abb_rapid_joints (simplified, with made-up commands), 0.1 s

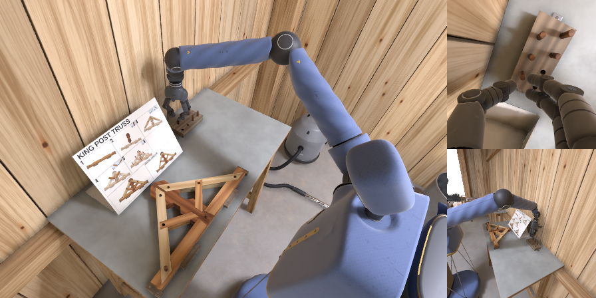R joints 118 18 -131 71 -68 35 -67, 954 -193 100, 0 0 -100, -89 -46 0, 16, tips 0 -20 177, 15 19 178, -15 18 178. Torso joints 648. Base. Camera 192 523 1024, 36 -56 -74, -78 -62 10
MoveAbsJ [118.3,18.1,-131.3,71.5,-68.1,34.8,-67.0], v10, fine, tool0;
g_MoveTo 16.2;
Set_thumb [0.0,-20.2,176.8];
Set_index [15.2,18.8,178.2];
Set_middle [-15.2,18.2,177.7];
Set_torso [647.8];
Set_base [0.0,0.0,0.0];

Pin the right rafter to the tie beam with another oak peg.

MoveAbsJ [118.0,18.1,-131.3,71.4,-67.9,34.6,-66.9], v20, fine, tool0;
g_MoveTo 16.3;
Set_thumb [0.0,-20.6,176.8];
Set_index [15.2,19.0,178.0];
Set_middle [-15.2,17.5,177.7];
